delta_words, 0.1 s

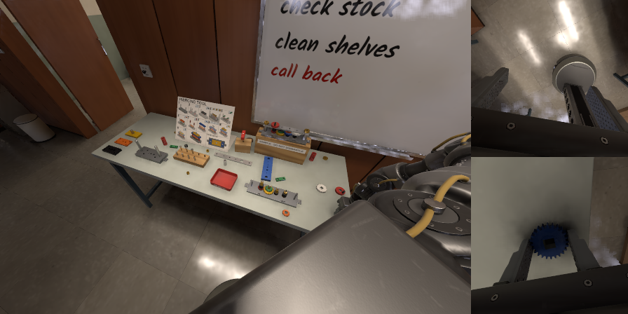R 518 738 325, 0 100 0, 97 0 -24, 50. L -573 283 86, 0 100 0, 88 0 47, 110. Base. Head -28 46. Camera 753, 0 72 70, 100 0 0

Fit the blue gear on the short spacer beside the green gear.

R up 6 close 10 L right 0 B500500500
